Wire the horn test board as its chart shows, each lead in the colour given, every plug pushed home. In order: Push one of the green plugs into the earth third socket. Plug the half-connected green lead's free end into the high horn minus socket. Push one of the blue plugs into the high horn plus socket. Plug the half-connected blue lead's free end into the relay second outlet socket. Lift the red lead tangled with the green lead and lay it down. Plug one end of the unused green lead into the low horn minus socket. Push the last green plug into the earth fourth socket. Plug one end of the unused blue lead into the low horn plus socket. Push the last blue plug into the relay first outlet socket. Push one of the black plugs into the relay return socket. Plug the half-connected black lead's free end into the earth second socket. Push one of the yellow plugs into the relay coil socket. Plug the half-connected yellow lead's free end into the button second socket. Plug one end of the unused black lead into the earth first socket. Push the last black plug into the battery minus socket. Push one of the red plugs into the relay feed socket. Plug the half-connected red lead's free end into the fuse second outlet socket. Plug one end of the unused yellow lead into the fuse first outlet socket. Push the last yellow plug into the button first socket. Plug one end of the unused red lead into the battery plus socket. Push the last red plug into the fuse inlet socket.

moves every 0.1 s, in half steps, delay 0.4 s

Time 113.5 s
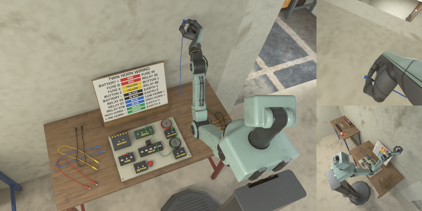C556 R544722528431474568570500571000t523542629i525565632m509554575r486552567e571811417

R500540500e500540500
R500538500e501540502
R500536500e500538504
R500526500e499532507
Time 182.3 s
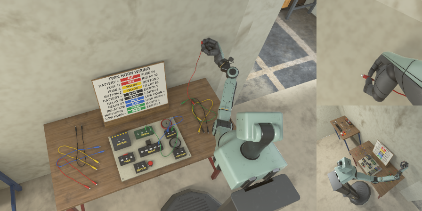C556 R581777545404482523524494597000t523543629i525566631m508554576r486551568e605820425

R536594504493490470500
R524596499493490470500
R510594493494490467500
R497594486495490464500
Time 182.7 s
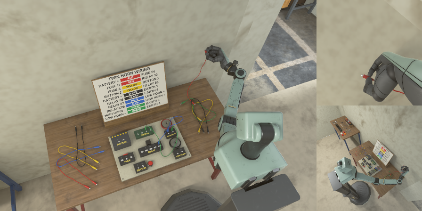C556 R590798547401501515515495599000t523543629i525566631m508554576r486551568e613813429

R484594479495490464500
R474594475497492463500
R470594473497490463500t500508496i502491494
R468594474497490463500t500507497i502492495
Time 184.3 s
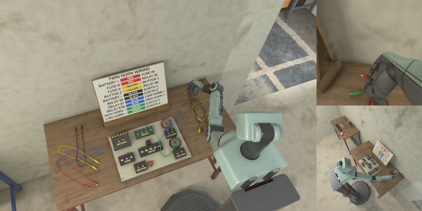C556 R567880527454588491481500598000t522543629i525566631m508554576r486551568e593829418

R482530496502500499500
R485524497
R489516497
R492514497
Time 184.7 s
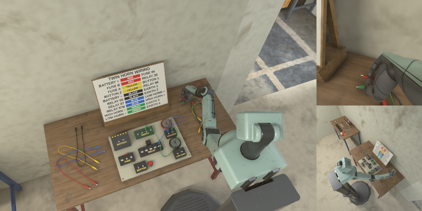C556 R561891525462592491478501598000t522543629i525566631m508554576r486551568e588831416

R494514497t500505499i501493496
Ri502492495
R497514495t501506498i502491494
Rt501507498i502490494
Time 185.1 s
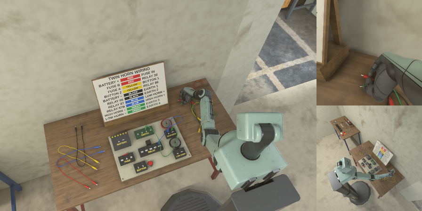C556 R559893525462592492478500598000t523543628i525566631m508554576r486551568e587831416

Rt501508497i502489493
Ri502489494
Ri502490494
Rt500504499i501495497
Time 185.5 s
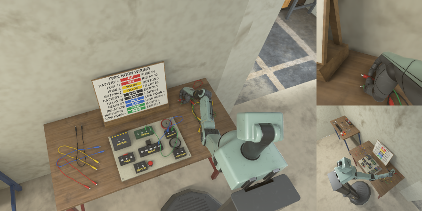C556 R559893525462592492478500598000t523543628i525566631m508554576r486551568e587831416

Rt500499500i500499500
Ri500501500
hold
Rt500498501i500501500
Rt499497501i500501499
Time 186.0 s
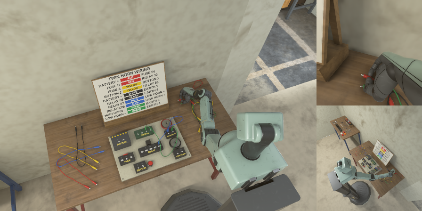C556 R559894525462592492478500598000t523543628i525566631m508554576r486551568e587831416

Rt499492502i499506499m500500501r500499501
Rt499487502i499510499m500499506r500498506
Rt498486503i499508500m500498509r500497508
Rt498488503i500503500m500498509r500498508
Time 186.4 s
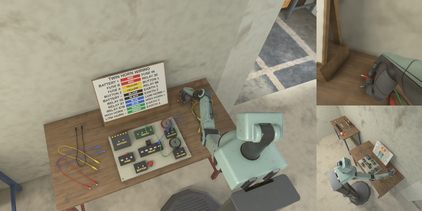C556 R559894525462592492478500598000t524544627i524569631m508554576r486551568e587831416

R500510496t497491503m500500507r500499506
R502508495499500503500t497493503m500500505
R507502496498500505500
R511494499499500507500t497497502
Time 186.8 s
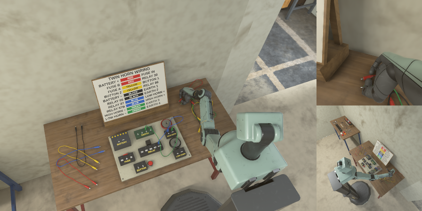C556 R558894525462592492478500598011t524535626i523578630m508552583r486549574e587831416

R516486501500500509500r500500501
R517480502498500510500t499501501
R515480503499500507500t501505500
R510486502500500504500t502506499
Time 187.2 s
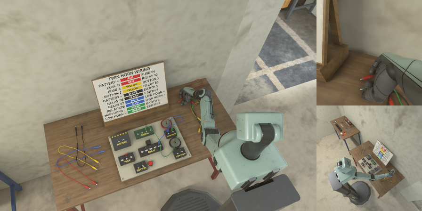C556 R559893524460591490478501598016t522529628i524577630m508552589r486548579e588831416

Rt502506499
R501498502
hold
hold
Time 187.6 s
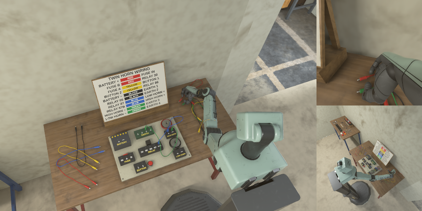C556 R562889525455589490478500598014t521531629i524577630m508552589r486548580e591830417

R500500500500502500500t500498500i500501500
R499500498500506500500t500499500
R499500498503512496500
R501498497505524493500
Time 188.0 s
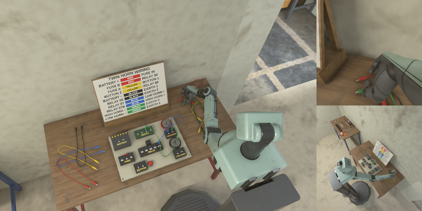C556 R563889525454588490478500598010t522536629i524577630m508552589r486548580e591830417

R499496498507534492500
R499498498508540489500
R499498498508544485500
R497498499508546485500
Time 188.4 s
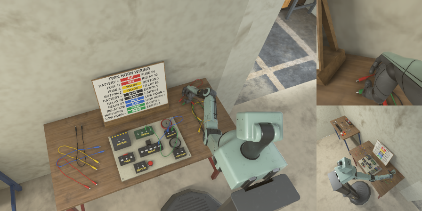C556 R563889525455589494485499599011t522535629i524578630m508552589r486548580e589834412

R496498500506546486500
R497500499505542484500
R498504501503540485500
R498508501502534487500
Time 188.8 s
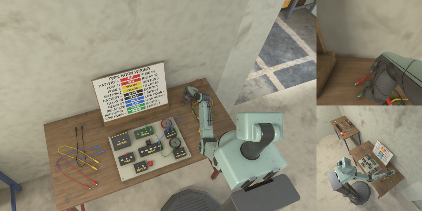C556 R563888526465593512516493598011t522535629i524578630m508552589r486548580e583841401

R498516501500522491500
R496522502500512496500
R496522505
R490518507
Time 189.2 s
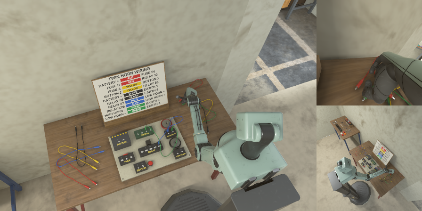C556 R564889526480595524545487588011t522535629i524578630m508552589r486548580e577842399

R486514512
R481508516
R481502519
R481494519
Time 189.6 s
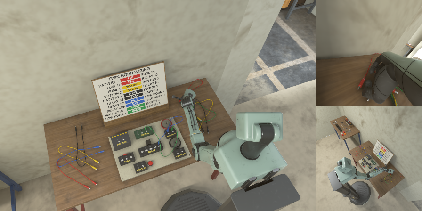C556 R563893527485595526551486585011t522535629i524578630m508552589r486548580e575841400

R483486515
R488478511
R494474505
R496476502
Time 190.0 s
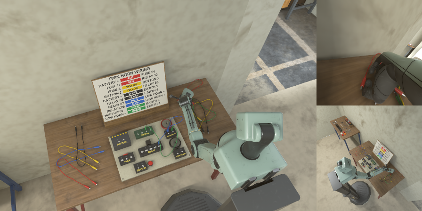C556 R559894530485595526551486585011t522535628i524578630m508552589r486548580e573839404

R498482501
R500490500
hold
hold
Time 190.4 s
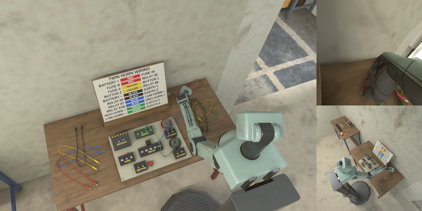C556 R557889533485595526551485585011t522535629i524578630m508552589r486548580e572838406

hold
hold
hold
hold
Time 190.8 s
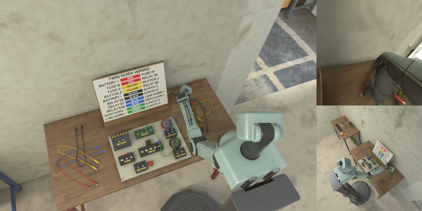C556 R557888533485595526551485585011t522535629i524578630m508552589r486548580e572838406

R502498504500494500500t500502500i500498500
R503498505498488501500t500502499r500500499
R503496510498476505500t500501500i500499500r500501500
R502496512499466507500t500501500i500499500
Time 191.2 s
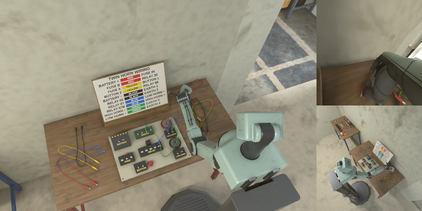C556 R557888533485595526551485585011t522535629i524578630m508552589r486548580e572838406

R506494515497458508500t500504499i500496499m500500497r500500498
R504492516497454506500t500499500i500499500m500501500r500499500
R506492512495454507500t500499501r500500501
R509494504495454507500t500498501i500502501m500500502
